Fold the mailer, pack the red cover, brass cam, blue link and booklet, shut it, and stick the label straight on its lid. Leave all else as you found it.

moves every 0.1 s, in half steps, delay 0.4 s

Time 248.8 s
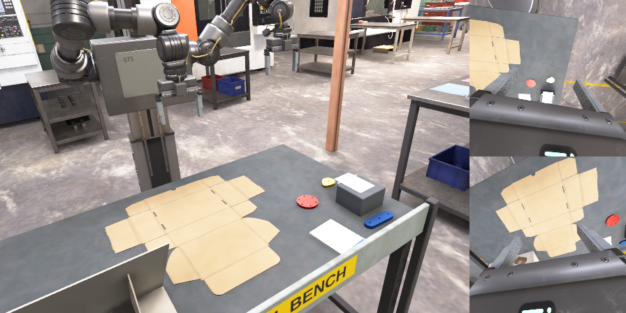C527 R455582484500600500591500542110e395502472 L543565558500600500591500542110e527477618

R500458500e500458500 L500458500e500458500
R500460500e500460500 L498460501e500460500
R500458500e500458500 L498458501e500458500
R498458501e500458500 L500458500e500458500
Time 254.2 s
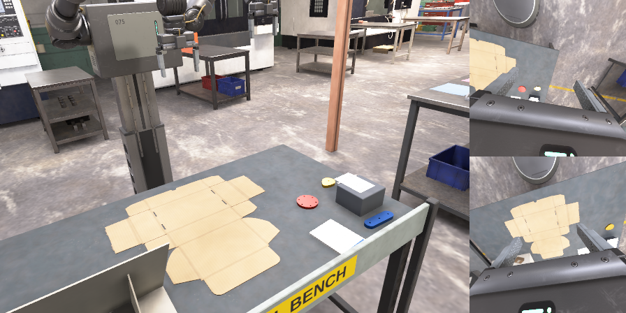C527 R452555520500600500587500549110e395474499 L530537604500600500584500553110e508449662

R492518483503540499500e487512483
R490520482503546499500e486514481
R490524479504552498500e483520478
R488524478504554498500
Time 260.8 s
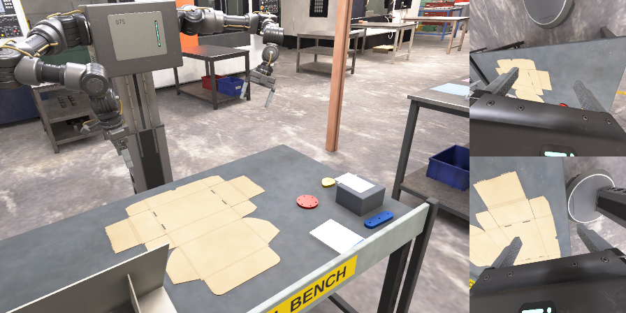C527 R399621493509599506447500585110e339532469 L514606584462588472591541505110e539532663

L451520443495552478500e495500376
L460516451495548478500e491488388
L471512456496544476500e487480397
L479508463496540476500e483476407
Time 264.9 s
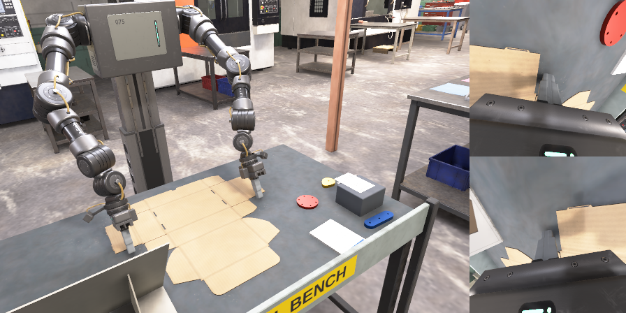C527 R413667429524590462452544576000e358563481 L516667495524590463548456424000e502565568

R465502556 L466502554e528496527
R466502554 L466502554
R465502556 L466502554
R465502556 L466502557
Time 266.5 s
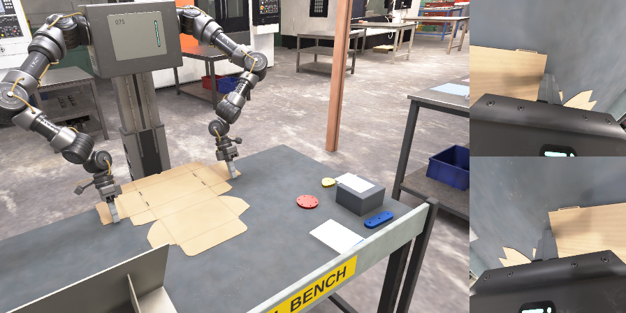C527 R389667468523590463452544576000e325561480 L491667533524590463548456424000e520566589

R506438499504500500500e492460483 L493436500500498507535
R496430521512500503500e488452481 L462434523503494518500
R484442551521498508500e491458485 L429450552504492531500e523484524
R475450569527498510500e493464489 L406460571503490540500e521496537
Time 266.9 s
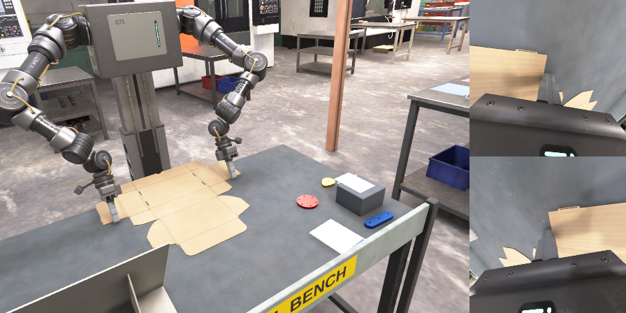C527 R389667468523590463452544576000e325561480 L491667533523590463548456424000e520566589

R470452581529498511500e496466488 L396464579506490544500e519504545
R470454585530498512500 L395468580504490543500e516514550
R470456585530498512500 L397468577500492540500e512518555
R470454585532500513500 L401476570493498533500e506534570
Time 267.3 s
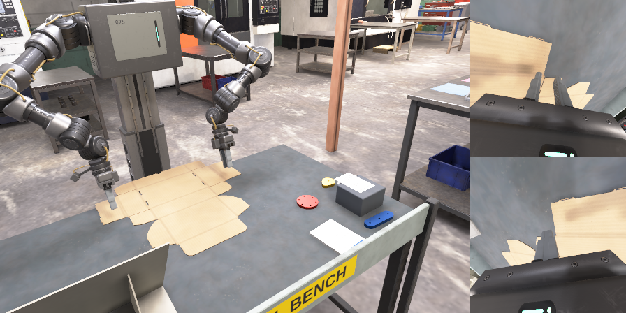C527 R388656471522592469451538578000e322552476 L486656536516592465554462425024e525561592

R470456581530500512500 L410484559483504523500e497550588
R481472552519498507500 L429492545475510510500e486562605
R494490520 L447498531469512500500e475568619
R500500504503500502500 L459502524468512494500
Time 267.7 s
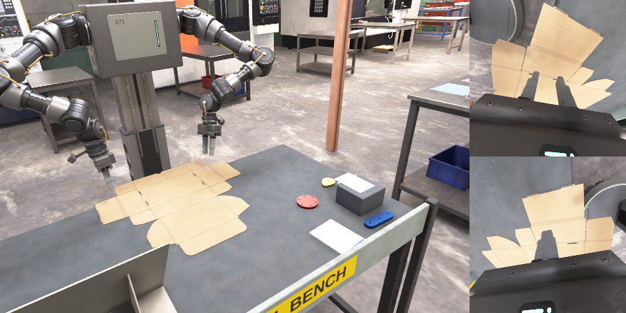C527 R382646488515598489447518583000e321546474 L464649553490594467568482429035e528563603

L467506519467514489500
L472508515464514486500
L474508514463512484500
L470510517460514482500
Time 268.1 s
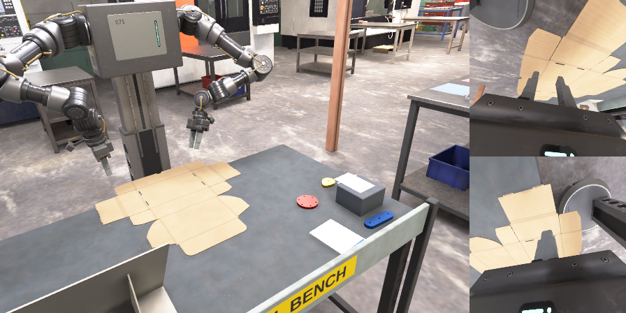C527 R377639502509599505446501584000e322542473 L446646565476585454566480428035e525575623

L458512521448520477500
L453516522441522474500
L453524522438520470500e430536539
L460534515439514469500e427540515
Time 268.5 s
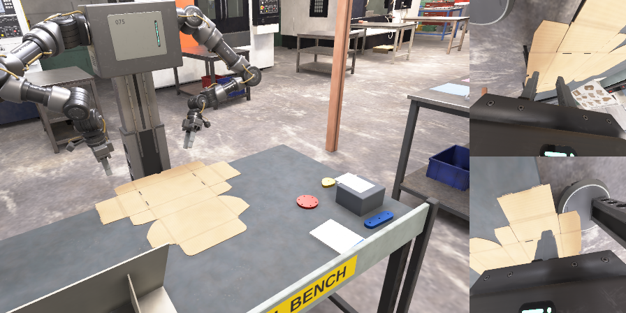C527 R377639501508599506446500584000e322542473 L439647568477574437556457429035e513588645

L467548503440508467500
L475556494445504467500
L480558490449502468500e384546493
L482554487455500469500e370540496
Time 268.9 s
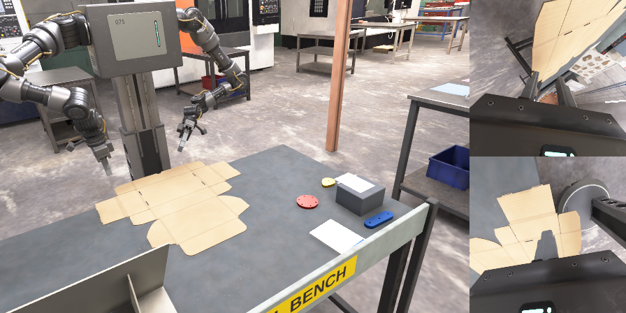C527 R377639502508599506446500584000e322542473 L430650572477549416536424446035e499596656

L483544478466500476500e379532485
L485532467479500484500
L493516474491500492500
L499506490
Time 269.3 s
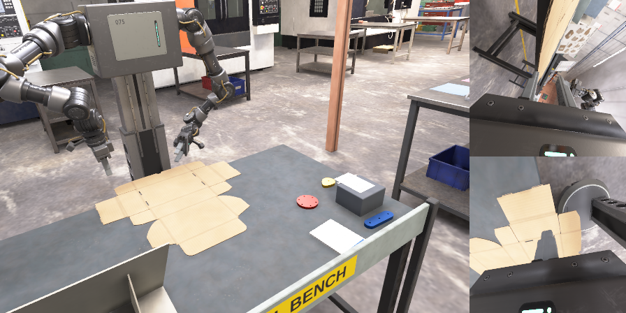C527 R377639501508599506446500584000e322542473 L424661572481516403513403482035e478606656

hold
hold
hold
hold
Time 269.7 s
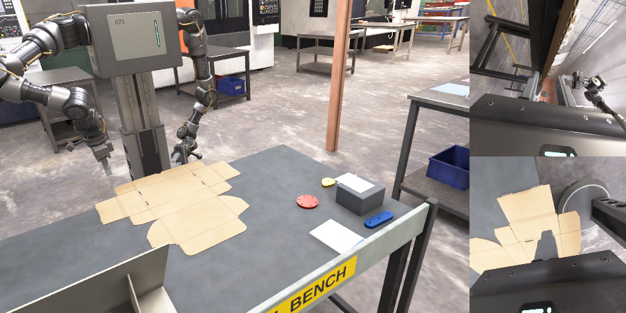C527 R377639501508599506446500584000e322542473 L421668566481500402500400500035e458611651

L496500481
L493500462
L490500456
L492500457
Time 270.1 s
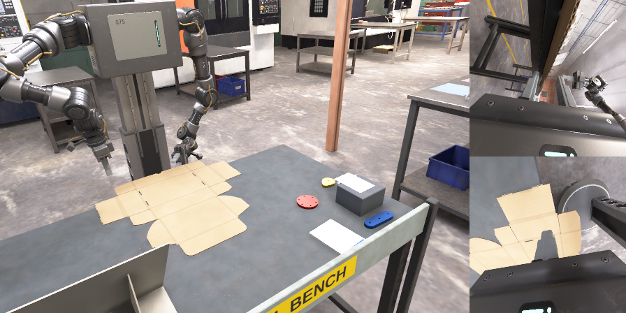C527 R377639502508599506446500584000e322542473 L421668566481500402500400500035e458611651

L492500457
L491500461500498500500
L494500475
hold
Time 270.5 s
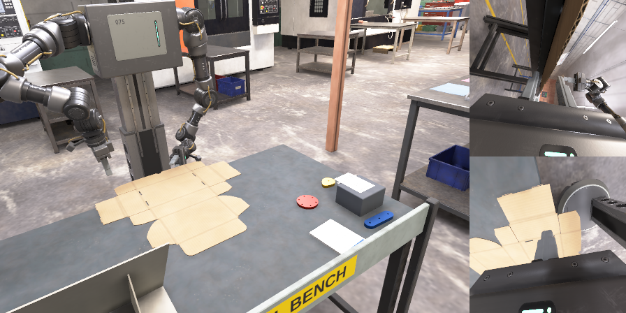C527 R377639501508599506446500584000e322542473 L420668561482500402500400500035e457612647

hold
L502500501500500500465
hold
hold
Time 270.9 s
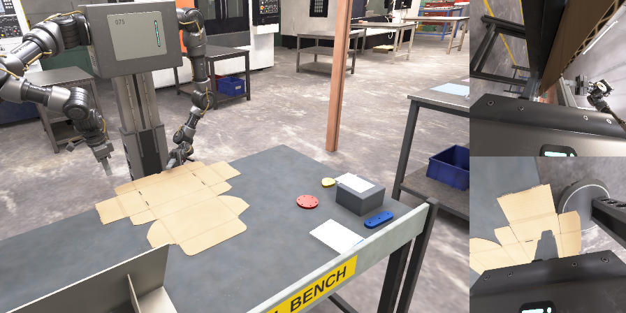C527 R377639501508599506446500584000e322542473 L418668553482500402500400500035e455613642

hold
hold
hold
hold
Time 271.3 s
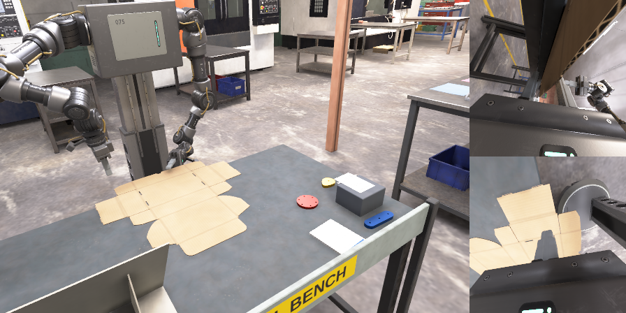C527 R377639502508599506446500584000e322542473 L419668552482500402500400500030e455613642

hold
L506490502520500513500
L512478503542500527500e618482523
L518474505551502535500e629474520
L518476505553502536500e610470513
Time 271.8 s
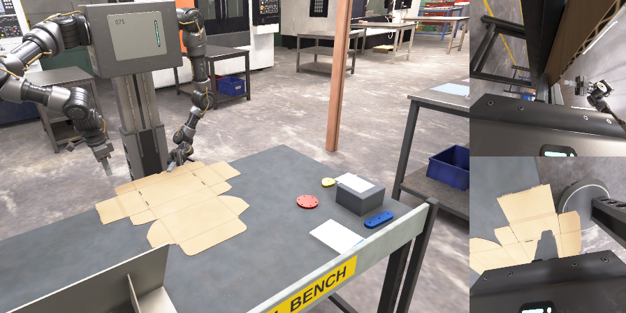C527 R377639501508599506446500584000e322542473 L419668552482500402500400500003e455613642

L518476502551502535500e595468503
L519476500554500534500
L520480494554500534500
R505500508499500497500 L523482493553500536500
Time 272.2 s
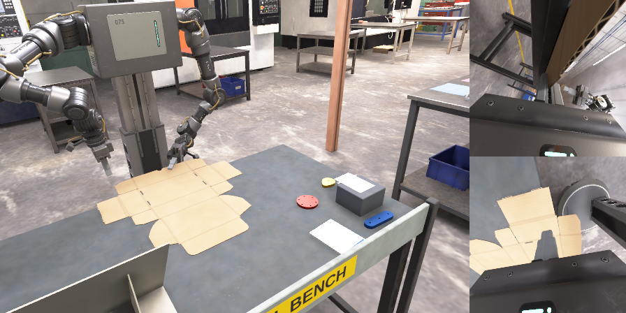C527 R377639501508599506446500584000e322542473 L420665552482517403512403481003e473610645

R519504548495500492500 L525484490551500535500
R532508591492502490500 L526486488551500535500
R538512609491502487500 L527488487553500536500e579448420
R537518602491500487500 L529492488554500534500
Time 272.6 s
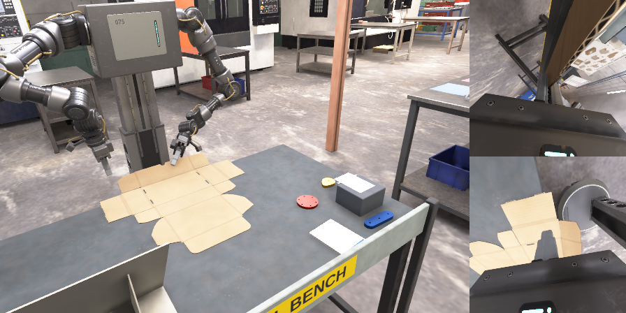C527 R377639502508599506446500584000e322542473 L424659552472549418536426444003e491603644

R527536576492500490500 L532496487554500534500
R517554548495500492500 L529498488551500532500
R504570519e474556531 L520500491534498521500
R501576498 L507502497515498510500
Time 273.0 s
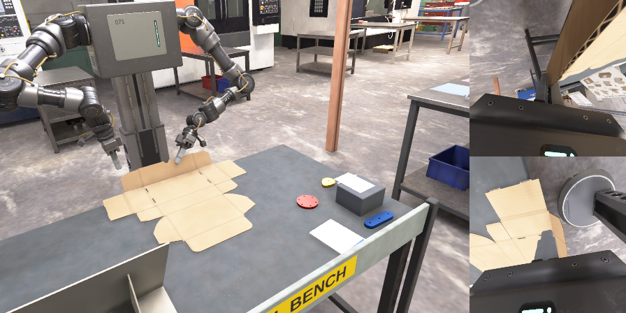C527 R383640517515599501447507585000e331551474 L429656550458567439550461422003e508594632

R502558475
R504534456
R517512442
R530504438
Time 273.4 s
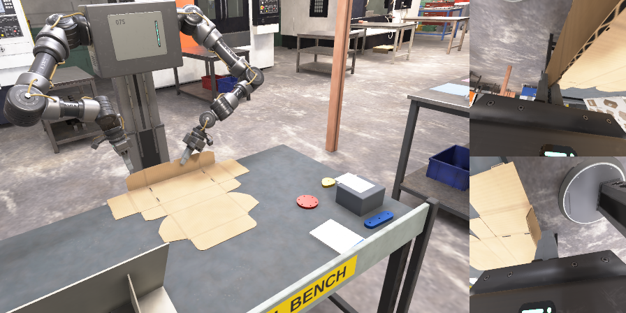C527 R387651529520598497448513584000e336565480 L435655547443573462553498415003e515585618

R542500448
R556498460e547488489
R565498480e563494495
R569498496
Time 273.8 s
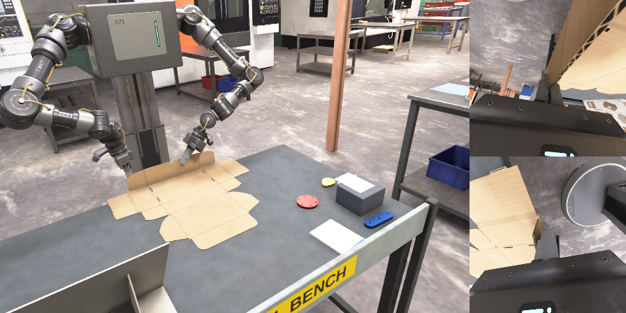C527 R388660521520598497448513584000e330566482 L435655548443573463554499416003e516585618

R566500516
R562500530
R548500544
R536498551
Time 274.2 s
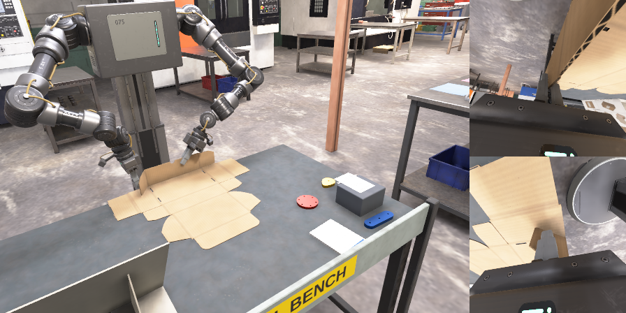C527 R398660513521598498447513584000e339564480 L435655547443573462555499416003e515585618

R522498552
R512500545e534512514
R505500527
R500500507
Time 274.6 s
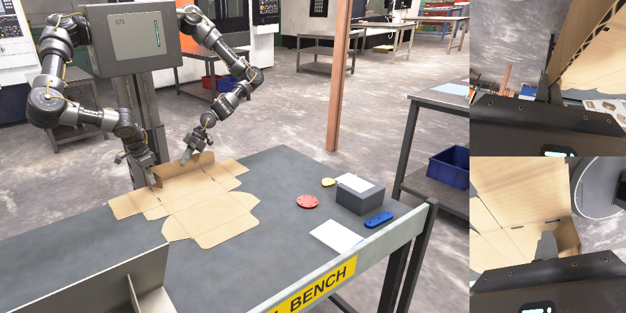C527 R412660518520598497448513584000e353567483 L435655547443573462554499416003e516585618

hold
hold
hold
R498468489
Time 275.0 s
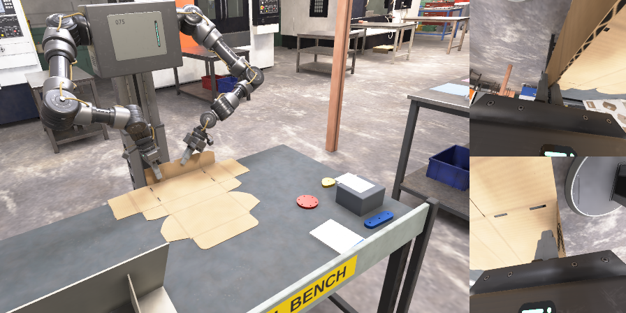C527 R415660527521598497448513584000e359570486 L435655548443573462554499416003e516585618

R495436473
R491430459503500495500
R483442444506500490500
R470464427513498482500
R465480409519498474500
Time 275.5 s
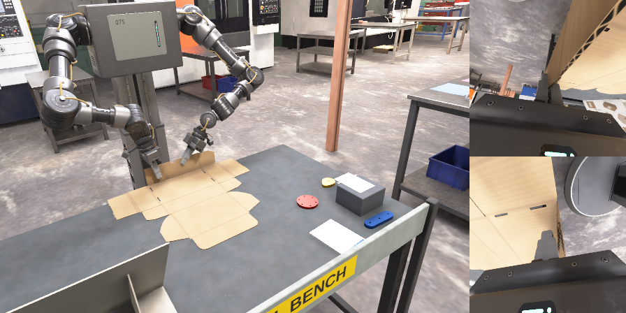C527 R415657526521598497448513584000e359568485 L435655548443573463554499416003e516585618

R466496400519498470500e346472497 L498502499
R471506396519498467500 L498500499
R483520397518498469500 L498498499
R492532393516498470500 L501494498
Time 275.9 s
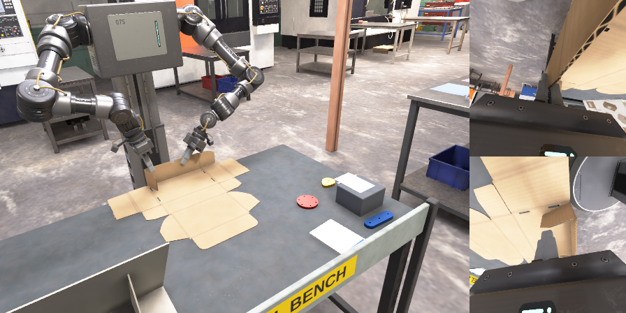C527 R411645515527596503448513585000e344559477 L435655548442573463554499416003e516585618

R501542397515498472500 L501492498
R502550400514498474500 L501488498
R505550418512500477500 L500476500
R505546444508500484500 L502462501
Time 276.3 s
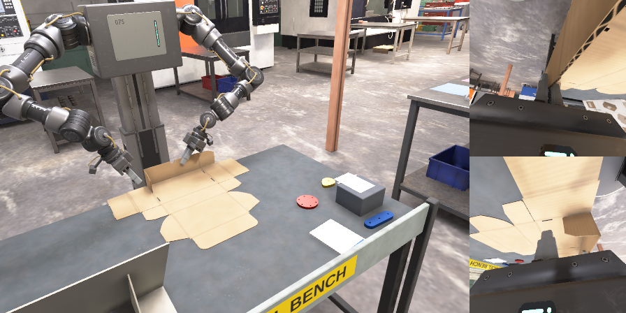C527 R405646493548586516450512586000e318555478 L435655548443573463554499416003e516585618

R507542471 L502446501
R508540495501500498500 L499436502
R516530508 L497440501
R524522515 L500456500
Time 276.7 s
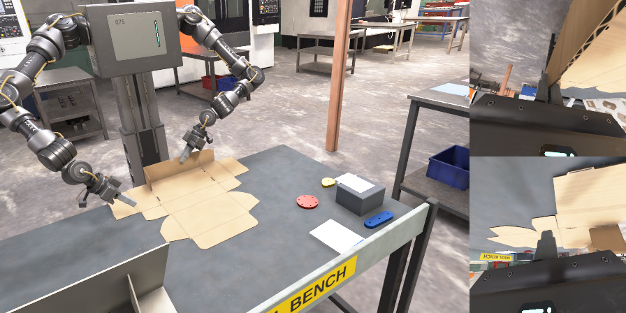C527 R406656473562574526450512586000e322562481 L435652547443573463554499416003e517584618

R534512521 L500476500
R538504526 L499498502
R529502521 L499530502e494506498
R516502512 L498556499e486518503
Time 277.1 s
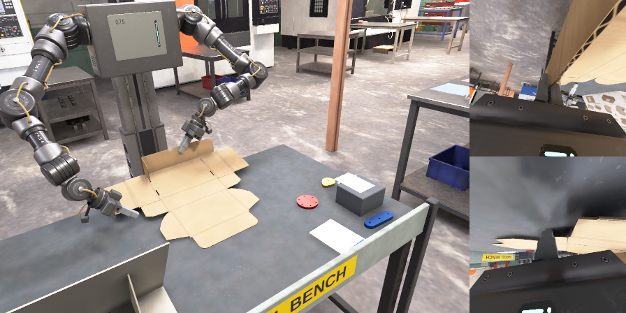C527 R407663470565571528450512586000e330568483 L435641548443573462554499416003e520580616

R507504504 L498568496e477528509
R505502503 L497568501
R506490506 L497554501
R512476507 L499538502
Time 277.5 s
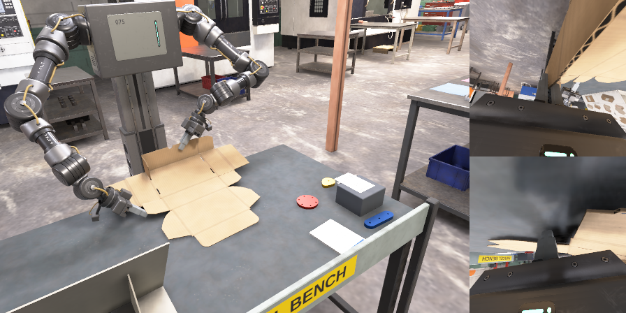C527 R414666474565571527451512586000e333570484 L435639548443574463555500416003e521579615

R520460513498500503500e491474485 L500522500
R527454517496500507500e497466479 L500508500504502498500
R535458522493500515500
R541468526491500522500
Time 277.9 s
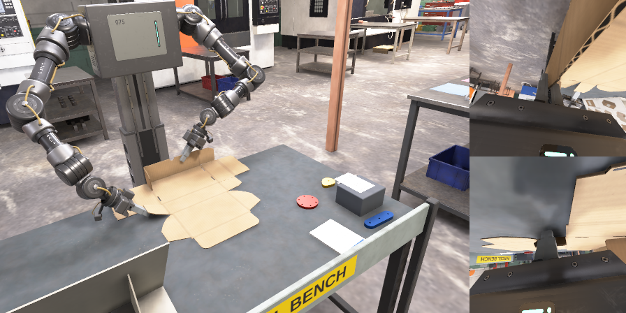C527 R416666475565571527451512586000e334571484 L435653547442572462554500416003e516584618

R546480529490500527500
R549490531490500527500
R551504532490500527500
R549520531488500526500
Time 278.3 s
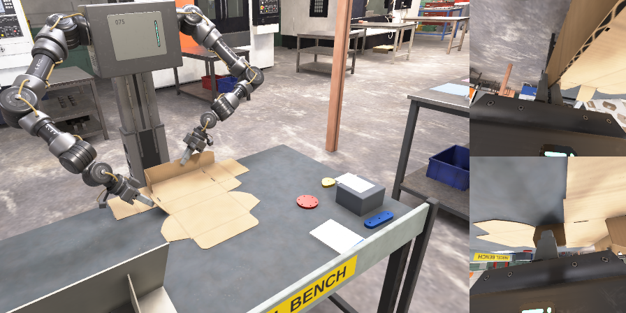C527 R420658478562574526450512586000e333564480 L435655547442572462554499416003e516585618

R544534528488500526500
R537542524490500527500
R527542517491500522500
R517540511493500519500
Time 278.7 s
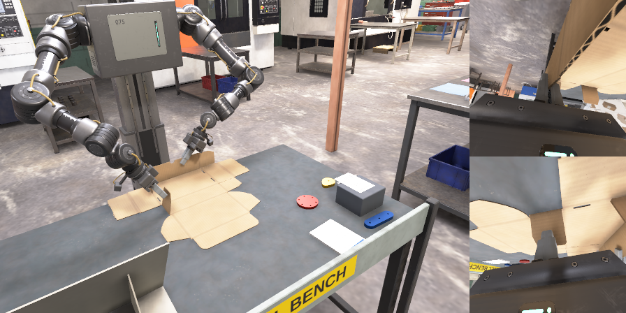C527 R431655485545587519448508585000e347561479 L435655547442572462554499416003e516585618

R507526504 L499502502
R502510501498500503500
hold
hold
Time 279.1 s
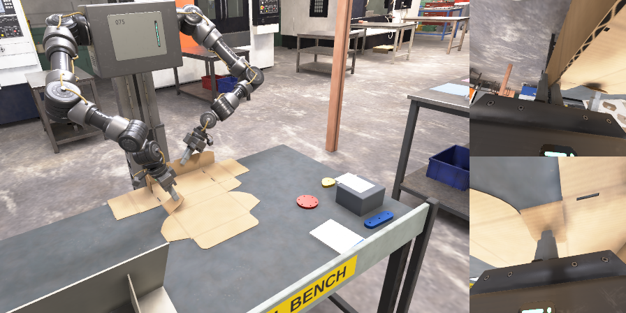C527 R439663490528595512447505585000e367563484 L435655547442573462554500416003e516585618

R498468503
R496434507502500501500
R495416508503500499500e481450467
R493420515504500500535
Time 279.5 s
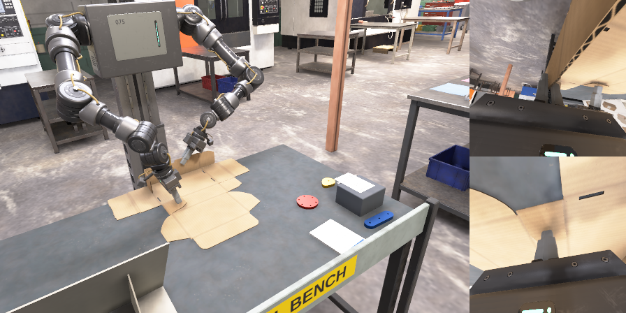C527 R440666491524597510447505585000e372564487 L435655547443573462554499416003e516585618

R487434532506498499500
R479454555508498495500
R470474581508500491500
R461488599509500489500
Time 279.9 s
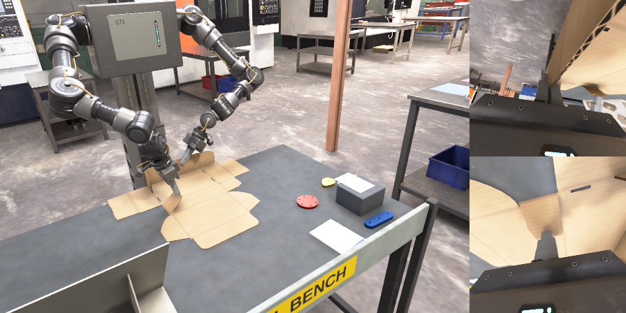C527 R440655492524597510447504585000e369558482 L435655547442573463554499416003e516585618

R458496611510500488500e448532503
R460498612510500488500e454534506
R461498610512498489500e456538513
R463502604512498489500e462542519
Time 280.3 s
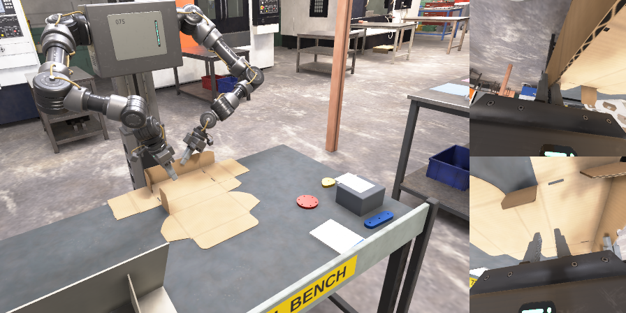C527 R436644503527595514447502584033e362555478 L435655547442573463554499416003e515585618

R478514583508500491500
R494530562504500493500
R514546542
R524556525
